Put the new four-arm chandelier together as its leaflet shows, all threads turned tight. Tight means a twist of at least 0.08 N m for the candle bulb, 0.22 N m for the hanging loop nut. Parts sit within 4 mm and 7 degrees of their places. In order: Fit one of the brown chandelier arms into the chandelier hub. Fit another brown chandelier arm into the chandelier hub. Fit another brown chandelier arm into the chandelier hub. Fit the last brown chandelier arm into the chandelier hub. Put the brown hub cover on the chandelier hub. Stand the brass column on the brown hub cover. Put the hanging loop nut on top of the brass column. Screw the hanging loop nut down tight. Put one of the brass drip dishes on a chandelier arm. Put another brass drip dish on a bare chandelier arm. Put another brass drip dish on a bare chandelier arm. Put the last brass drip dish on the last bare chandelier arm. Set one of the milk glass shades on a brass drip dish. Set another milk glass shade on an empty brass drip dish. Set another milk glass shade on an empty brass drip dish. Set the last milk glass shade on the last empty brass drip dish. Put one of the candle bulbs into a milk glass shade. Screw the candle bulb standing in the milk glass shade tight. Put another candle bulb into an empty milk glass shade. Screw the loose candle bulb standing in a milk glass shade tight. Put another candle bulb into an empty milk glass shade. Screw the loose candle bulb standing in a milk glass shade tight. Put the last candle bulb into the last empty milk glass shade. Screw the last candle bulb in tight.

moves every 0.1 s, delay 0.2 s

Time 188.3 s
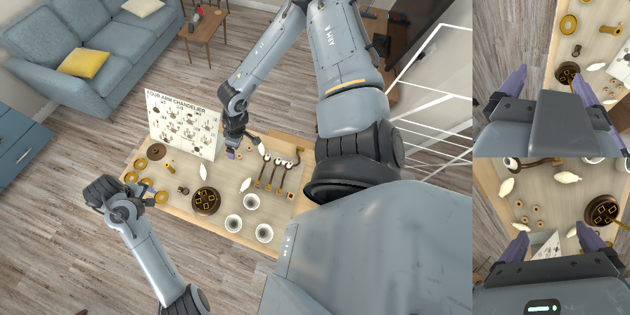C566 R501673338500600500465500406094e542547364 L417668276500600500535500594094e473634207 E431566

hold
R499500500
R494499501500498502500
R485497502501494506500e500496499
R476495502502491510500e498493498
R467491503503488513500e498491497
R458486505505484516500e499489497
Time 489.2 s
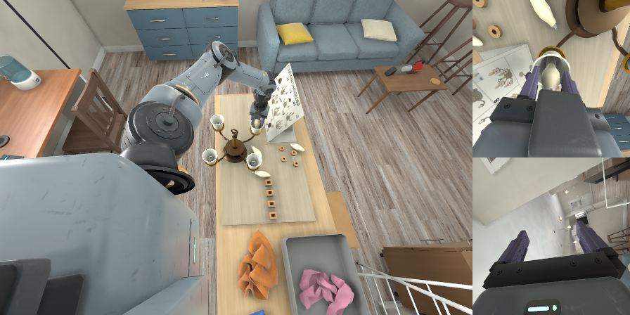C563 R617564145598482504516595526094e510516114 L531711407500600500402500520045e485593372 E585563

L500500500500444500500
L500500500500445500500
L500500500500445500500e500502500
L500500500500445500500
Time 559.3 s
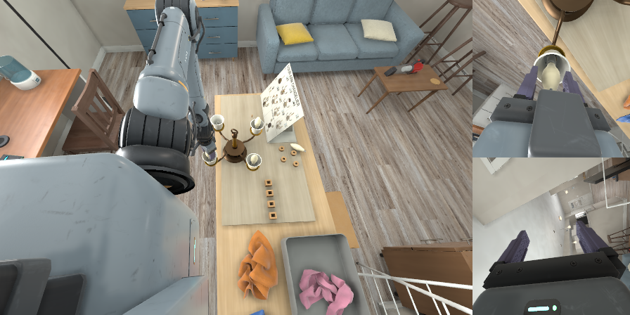C563 R617564145598482504516595526094e510516114 L465709356500600500575500434052e464566377 E585563

L500500500500475500500
hold
hold
L500500501500500499500
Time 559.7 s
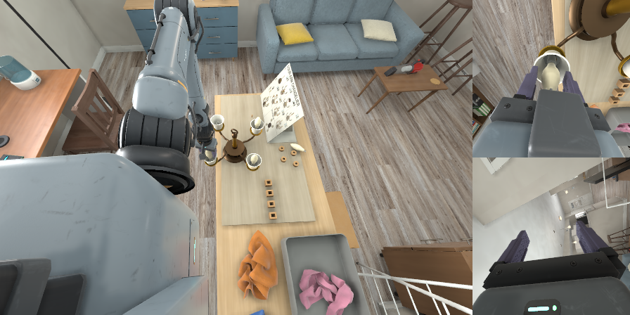C563 R617564145598482504516595526094e510516114 L465709356500600500598500478052e463566377 E585563

hold
L500500500
L500500500500500500496
hold
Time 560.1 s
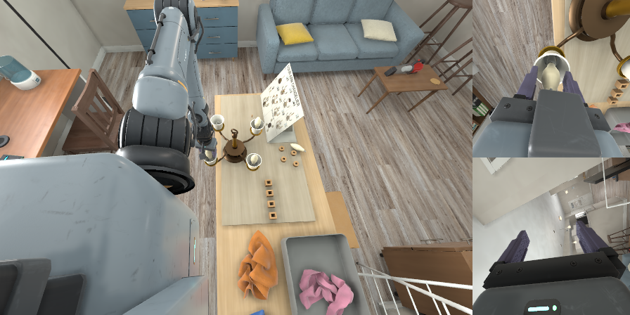C563 R617564145598482504516595526094e510516114 L465709356501600500598499478052e463566377 E585563

L500500500
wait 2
L500500500500500500496
hold
L500500500500500500496
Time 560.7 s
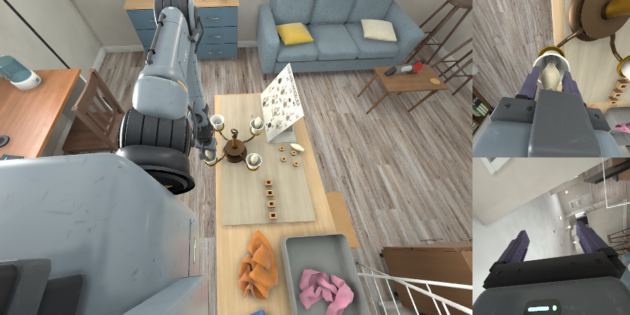C563 R617564145598482504516595526094e510516114 L465709356501600500598499479048e463566377 E585563

hold
L500500500500500501496
hold
L500500500500500500496
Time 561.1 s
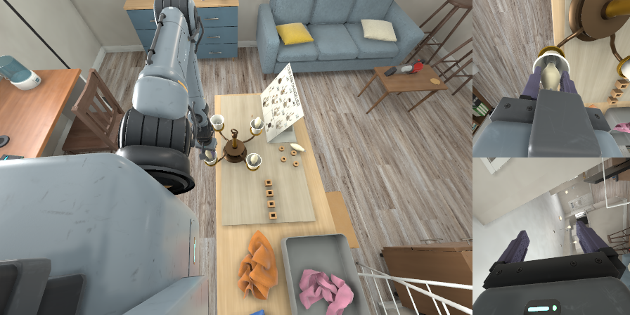C563 R617564145598482504516595526094e510516114 L465709356501600500598499479040e463566377 E585563

hold
L500500500500500500496
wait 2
L500500500500503500500
L500500500500521500500
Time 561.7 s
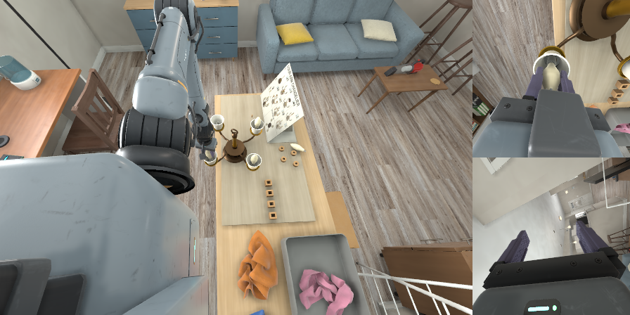C563 R617564145598482504516595526094e510516114 L465709356500600500598500478033e463566377 E585563

L500500500500542500500
L500500499500553500500
L500500499499555500500
L500500500499555500500e506500500
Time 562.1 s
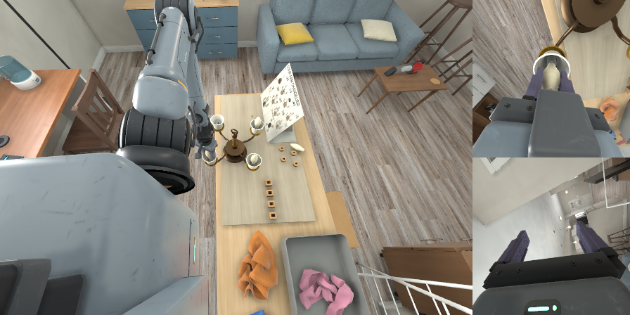C563 R617564145598482504516595526094e510516114 L465709356500600500586500448033e463566377 E585563

L500500500499555500500
L500500500500555500500
L501500499500554500500
L500500499499555500500
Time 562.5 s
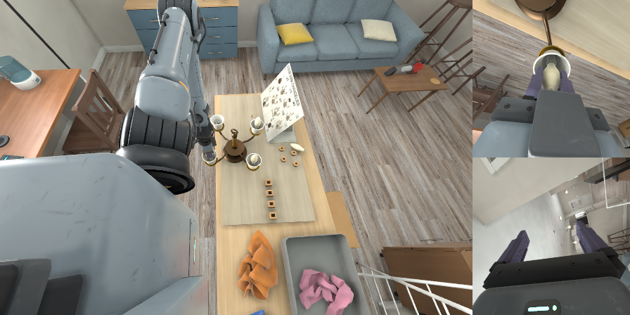C563 R618564145598482504516595526094e510516114 L465709356500600500518500402033e465566377 E585563

L500501500499555500500
L500501500499555500500
L500501500499555500500
L500501500500555500500
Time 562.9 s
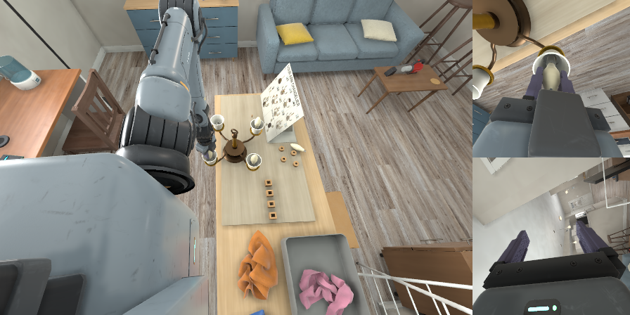C563 R617564145598482504516595526094e510516114 L465709356500600500439500421033e466566377 E585563

L501501500500555500500
L501501500500555500500
L501501500500555500500
L501501500500554500500
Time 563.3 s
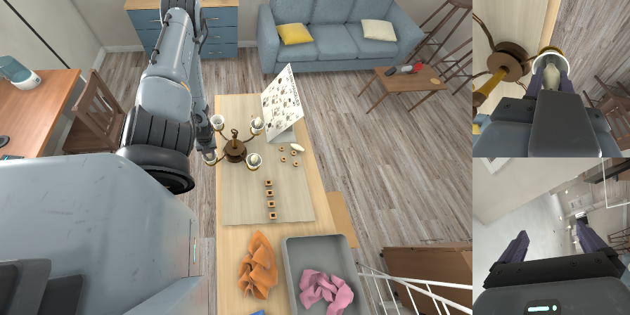C563 R617564145598482504516595526094e510516114 L465709356500600500400500492033e467566377 E585563

L501501501500555500500e506501500
L501501501500555500500
L501500501500555500500
L502500500500555500500
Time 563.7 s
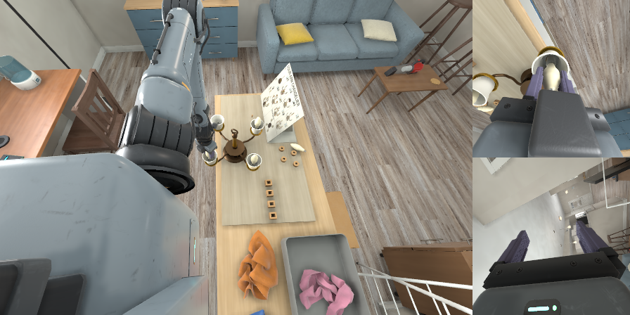C563 R617564145598482504516595526094e510516114 L465710356500600500428500569033e468566377 E585563

L502501500500555499500
L501501500499555499500
L501501500499555500500
L501501500499555500500
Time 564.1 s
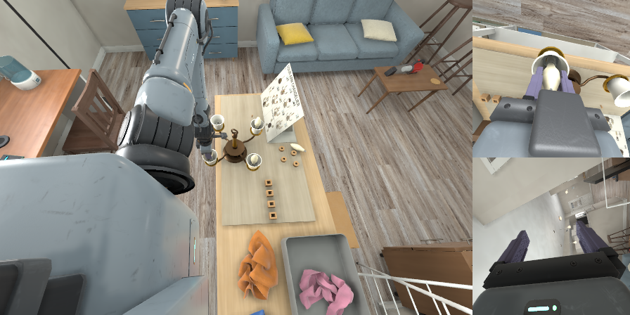C563 R617564145598482504516595526094e510517114 L465710356500600501503499600033e470567377 E585563

L501501500499555500500
L501501500500555500500
L501501500500552500500
L500501500499533500500
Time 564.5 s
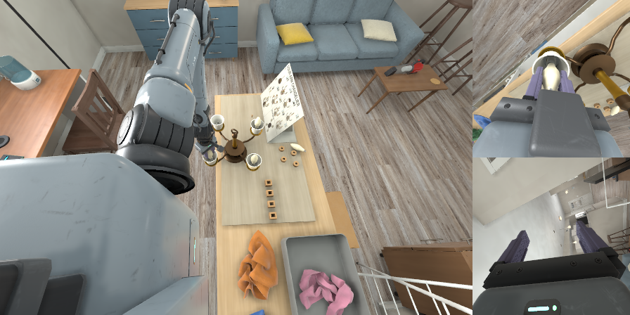C563 R617564145598482504516595526094e510517114 L465710356500600500577500564033e471567377 E585563

L500501500499513500500
hold
hold
L500500501500499500512
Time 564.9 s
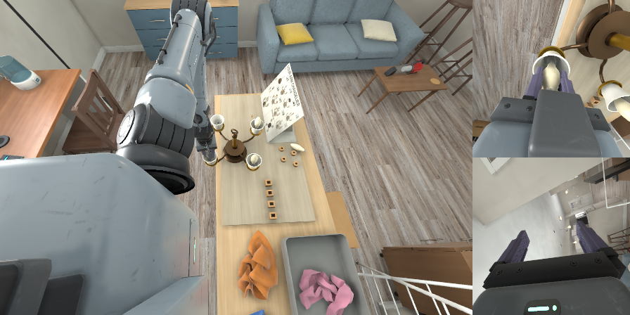C563 R617564145598482504516595526094e510517114 L465710356500600500598500518033e472567376 E585563

hold
hold
hold
L500500499500497501500
L500500499500479501500
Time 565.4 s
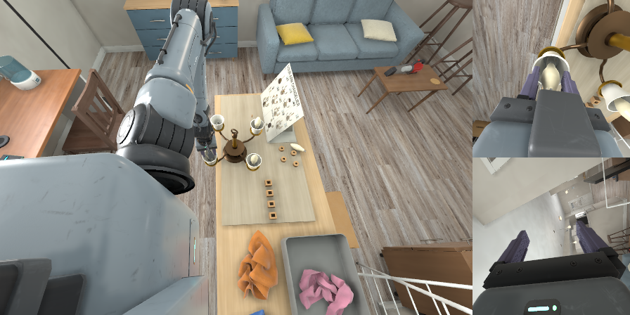C563 R617564145598482504516595526094e510517114 L465710356501600500598499518045e472567376 E585563

L500500500500458500500
L499500500500447500500
L500500500500445500500
L500500500500445500500
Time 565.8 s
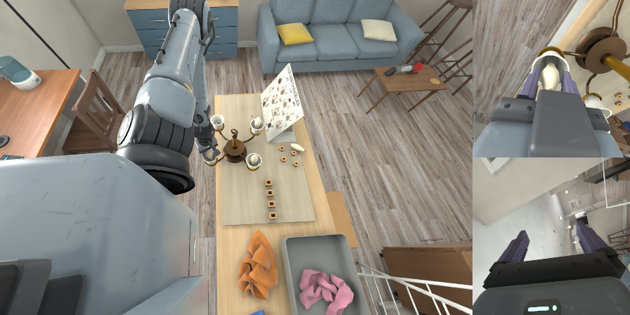C563 R617564145598482504516595526094e510517114 L465710356500600500582500558045e471567377 E585563

L500500500500445500500
L500500500500445500500
L500500500500446500500
L499500500500446500500
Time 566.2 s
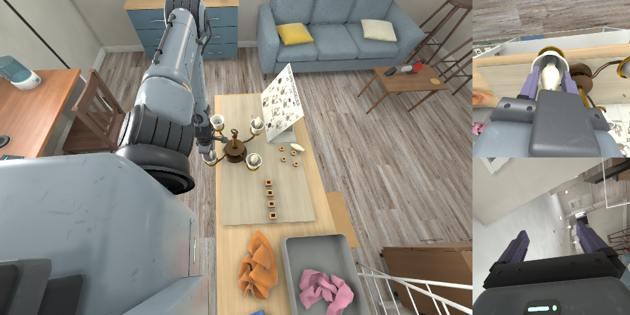C563 R617564145598482504516595526094e510517114 L465710356500600500511500599045e469567377 E585563

L500500500500445500500
L501500500500445500500
L500500500500445500500
L500501500500445500500
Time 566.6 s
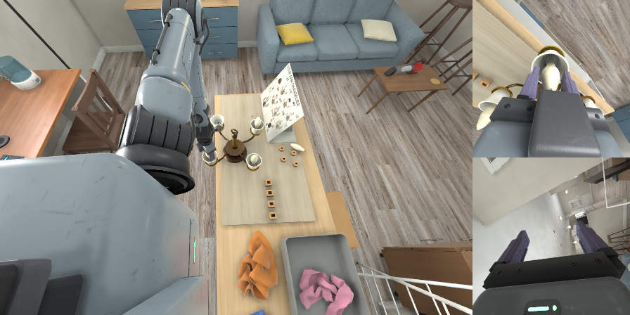C563 R617564145598482504516595526094e510517114 L465710356500600500434500575045e467567377 E585563

L500501500500445500500
L500500500500445500500
L500499500500445501500
L500500500500445501500
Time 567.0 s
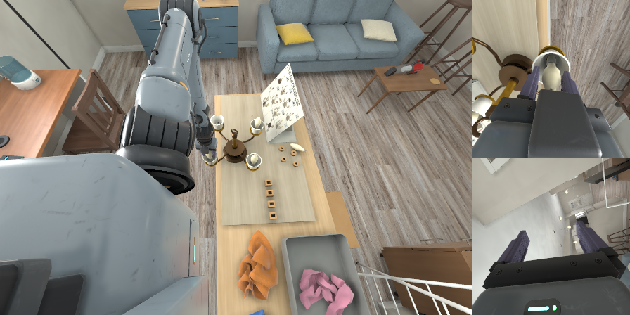C563 R617564145598482504516595526094e510517114 L465710356501600500400501500045e466567377 E585563

L500500500500446500500
L499500500500446500500
L500500500500445500500
L500500500500445500500
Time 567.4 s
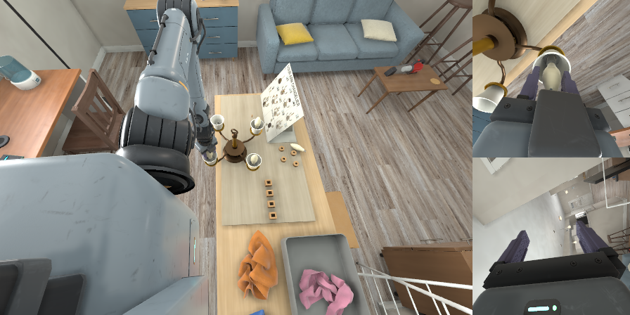C563 R617564145598482504516595526094e510517114 L465710356500600500433500426045e464567377 E585563

L500500500500445500500
L500500500500445500500
L500500500500445500500
L500500500500445500500
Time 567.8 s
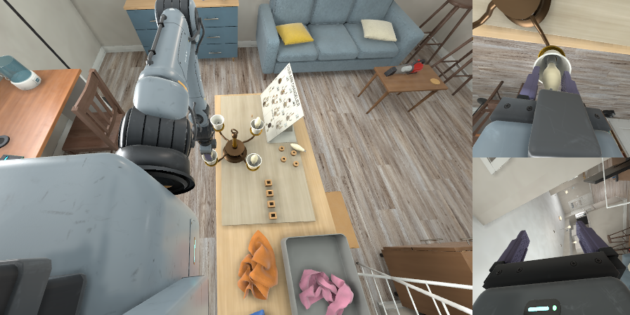C563 R617564145598482504516595526094e510517114 L465710356500600500510500401045e464567377 E585563

L500500500500445500500
L501500500500445499500
L500500500500448500500
L500500500500467500500
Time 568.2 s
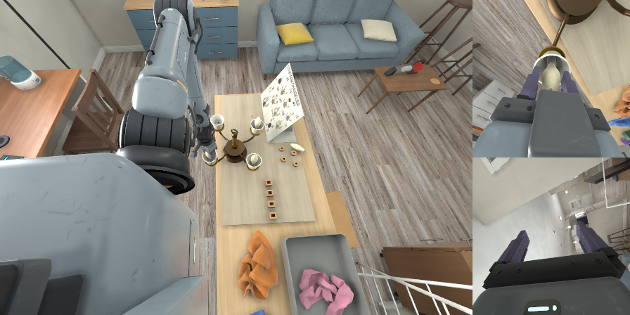C563 R617564145598482504516595526094e510517114 L465710356500600500581500442045e463567377 E585563

L500500500500488500500
hold
L500500500500500500500
hold
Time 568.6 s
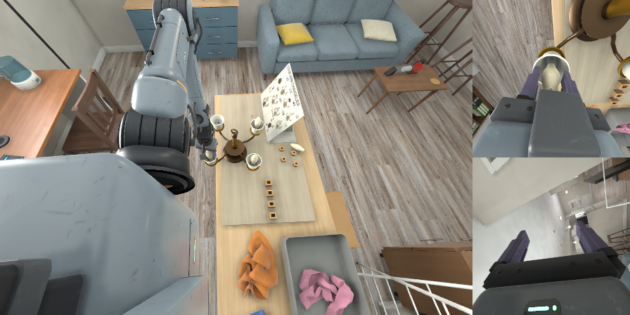C563 R617564145598482504516595526094e510517114 L465710356500600500598500478045e462567377 E585563

L500500500500500500496
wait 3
L500500500500500500496
hold
L500500500500500500496
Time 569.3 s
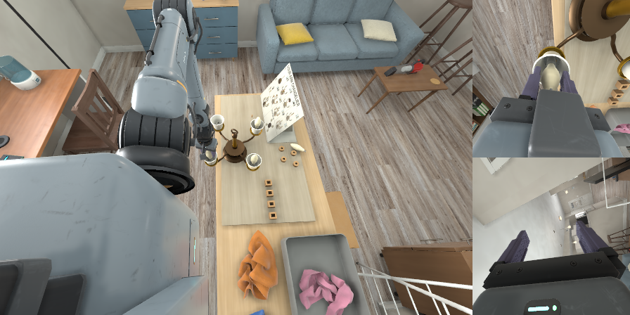C563 R617564145598482504516595526094e510517114 L465710356500600500598500478041e462567377 E585563

hold
L500500500500500500496
hold
L500500500500503500500
L500500500500521500500
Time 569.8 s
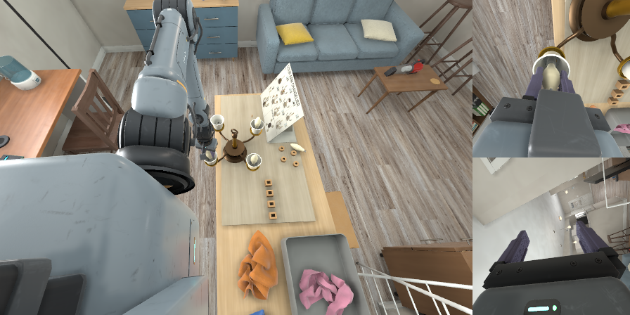C563 R617564145598482504516595526094e510517114 L465710356500600500598500478033e462567377 E585563

L500500500500542500506
L500500500500553500500
L500500500500555500500e506501500
L500500499499555500500
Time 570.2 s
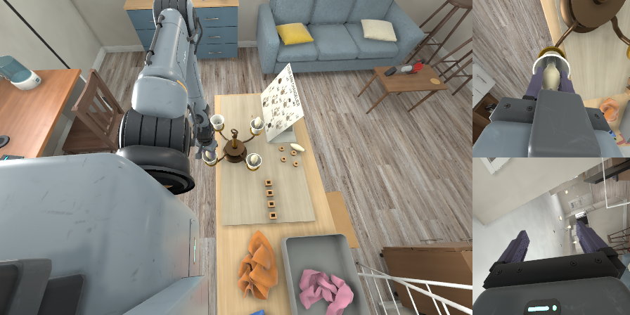C563 R617564145598482504516595526094e510517114 L465710356500600500585500448033e462567377 E585563

L500500499499555500500
L500500500499554500500
L500500500500555500500
L500501500500555500500
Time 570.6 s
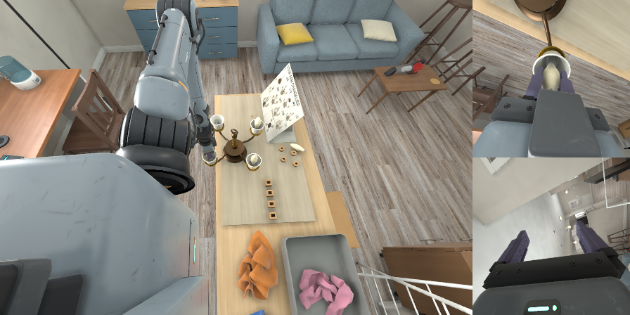C563 R617564145598482504516595526094e510517114 L465710356500600500518500402033e464567377 E585563

L500501500499555500500
L500501500499555500500
L500501500500555500500
L501501500500555500500
